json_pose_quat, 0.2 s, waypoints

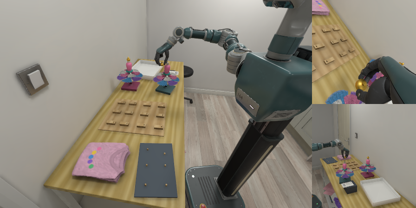R 370 -528 266, 1 0 -100, 99 16 1, 20, tips 15 30 124, 24 65 125, 6 64 125, -10 43 56, -22 42 51. Base. Camera 526 435 634, -10 -79 -60, -99 11 2
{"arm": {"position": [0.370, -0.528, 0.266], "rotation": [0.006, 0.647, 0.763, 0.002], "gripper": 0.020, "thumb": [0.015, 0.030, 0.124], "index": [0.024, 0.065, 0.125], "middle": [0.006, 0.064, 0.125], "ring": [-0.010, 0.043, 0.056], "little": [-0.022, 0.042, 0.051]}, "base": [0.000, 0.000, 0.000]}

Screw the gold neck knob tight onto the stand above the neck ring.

{"arm": {"position": [0.342, -0.587, 0.274], "rotation": [0.007, 0.646, 0.763, 0.000], "gripper": 0.005, "thumb": [0.017, 0.048, 0.118], "index": [0.022, 0.054, 0.122], "middle": [0.005, 0.054, 0.121]}}
